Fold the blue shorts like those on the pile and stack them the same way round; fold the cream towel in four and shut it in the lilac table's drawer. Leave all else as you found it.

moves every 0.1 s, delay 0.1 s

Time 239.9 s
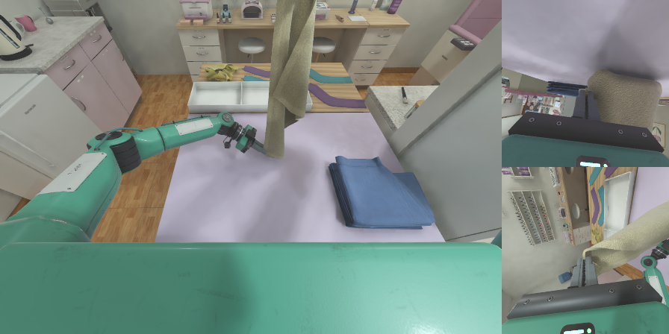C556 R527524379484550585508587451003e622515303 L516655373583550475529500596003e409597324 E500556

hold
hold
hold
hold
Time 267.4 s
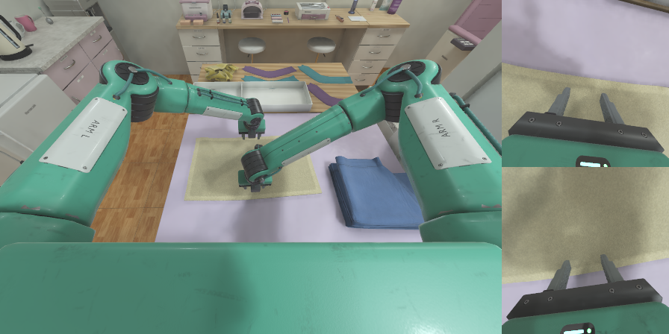C556 R503661332499598521600500505059e581559334 L500660398499595531600500504059e434561336 E500556

hold
hold
hold
R499508498 L500507499
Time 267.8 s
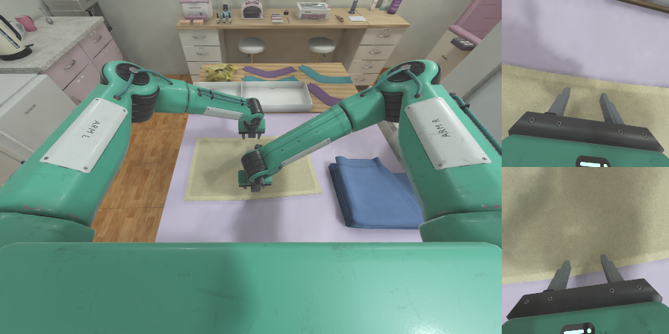C556 R503661332499598521600500505059e581559334 L500660399499595531600500504059e434561336 E500556

R498516497 L499515499
R498517497 L499517499
R499512499 L500513499
R500508499 L500508498
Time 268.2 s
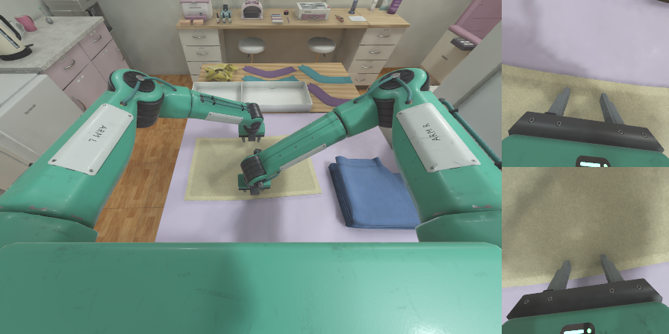C556 R502667332499598521600500504059e580564334 L500667399499595531600500504059e436566336 E500556

R500505498 L499505498
R500503498 L499503498
R500503499 L499503498
hold
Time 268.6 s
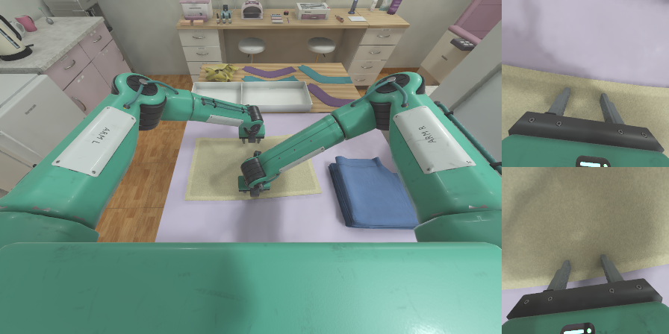C556 R502669332499598521600500505059e580566334 L500668399499595531600500504059e436567336 E500556

hold
R500502499500500500492 L499503499500500500492
hold
hold
L499503498499500501500
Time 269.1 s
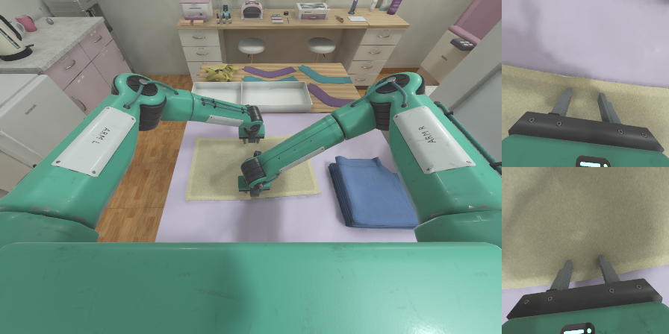C556 R502669332499598521600500505051e580566334 L500668399499595532600499504051e436567336 E500556

R500503499500500500493 L499503498499500501493
hold
R501502499500500500492 L499503499500500500493
hold
